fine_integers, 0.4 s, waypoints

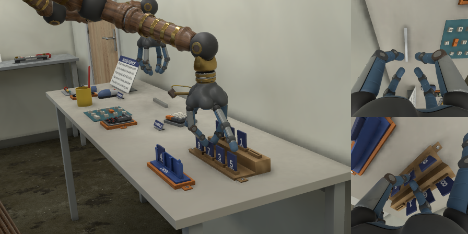R 721 -266 67, 0 0 -100, 97 24 0, 6, tips 0 -13 179, 146 0 157, 0 13 180, -146 0 157. L 677 532 163, 0 0 -100, -56 -83 0, 48, tips 0 34 179, 33 0 179, 0 -34 179, -33 0 179. Camera 398 -1579 514, 16 95 -26, 98 -19 -7
72132,-26551,6725,19402,24705,43,643,0,-1280,17925,14553,2,15741,8,1323,17975,-14553,2,15741,67724,53222,16315,30007,-9213,-8,4778,0,3380,17934,3329,1,17855,0,-3359,17858,-3337,0,17854

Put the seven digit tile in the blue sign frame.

72072,-26572,7461,19398,24708,45,0,0,-438,17460,14353,2,15941,9,0,17315,-14353,2,15941,67730,53207,16316,30006,-9213,-10,4785,0,3364,17930,3368,1,17870,0,-3397,17873,-3375,0,17869
